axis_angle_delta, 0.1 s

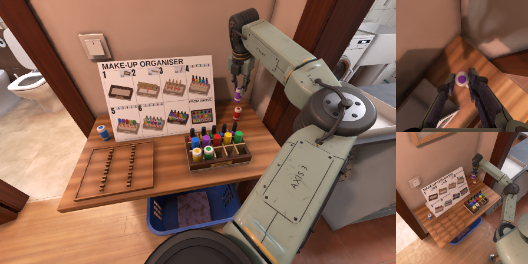R 853 -168 145, 22 -17 -96, -62 -79 0, 28. Base. Camera 238 1 477, 72 1 -70, 1 -100 0

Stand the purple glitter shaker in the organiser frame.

position: -4.9 1.8 1.3; rotation: 0.48 0.88 -0.04 0.8; gripper: 1.8
base: 0.0 0.0 0.0
